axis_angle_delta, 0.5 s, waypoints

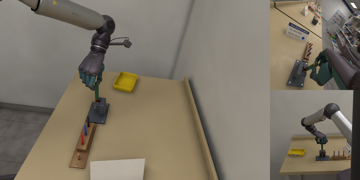R 580 129 137, -2 -5 -100, -46 -88 5, 3, tips 19 33 106, 18 57 108, 6 44 72, -10 40 64, -21 39 58. Camera 566 -447 582, 23 76 -61, 97 -20 12

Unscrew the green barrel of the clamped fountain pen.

position: 0.5 -0.4 0.1; rotation: 0.00 0.00 1.00 76.2; gripper: 0.0; thumb: 0.1 2.3 -1.3; index: 0.5 -2.2 -1.5; middle: 0.0 0.0 -0.6; ring: 0.0 0.0 -0.5; little: 0.1 0.1 -0.4
